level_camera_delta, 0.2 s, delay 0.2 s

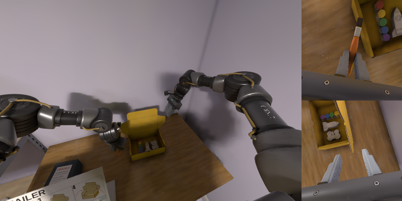R 118 482 543, -42 90 -12, -26 0 97, 45. L -181 586 338, 5 98 17, 96 0 -29, 13. Base. Camera 1544, 0 57 82, 100 0 0

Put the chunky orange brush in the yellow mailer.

R500500500 L568507543501441500496 B500500500
